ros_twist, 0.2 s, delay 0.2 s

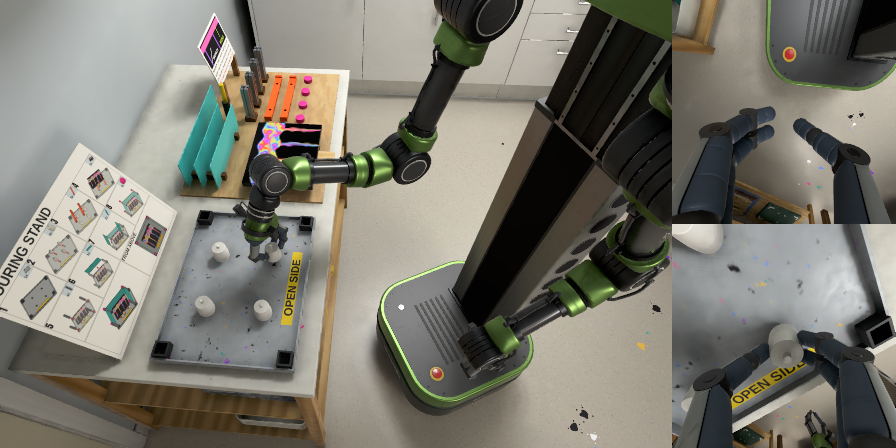R 560 -183 858, -7 -4 -100, -83 -55 8, 27, tips 0 -22 145, 12 22 146, -12 22 146. L 147 223 602, 4 0 -100, -100 0 -4, 20, tips 0 19 145, 12 -18 146, -12 -18 146. Base. Camera 597 399 1748, -20 -54 -82, -93 37 -2

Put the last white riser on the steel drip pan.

right_twist: {linear: {x: 0.000, y: -0.002, z: -0.040}, angular: {x: 0.00, y: 0.00, z: 0.00}}
right_gripper: {position: 0.012}
right_thumb: {thumb_x: 0.000, thumb_y: 0.000, thumb_z: 0.000}
right_index: {index_x: 0.000, index_y: 0.000, index_z: 0.000}
right_middle: {middle_x: 0.000, middle_y: 0.000, middle_z: 0.000}
left_twist: {linear: {x: 0.000, y: 0.000, z: 0.000}, angular: {x: 0.00, y: 0.00, z: 0.00}}
left_gripper: {position: 0.020}
left_thumb: {thumb_x: 0.000, thumb_y: 0.000, thumb_z: 0.000}
left_index: {index_x: 0.000, index_y: 0.000, index_z: 0.000}
left_middle: {middle_x: 0.000, middle_y: 0.000, middle_z: 0.000}
cmd_vel: {linear: {x: 0.000, y: 0.000}, angular: {z: 0.00}}
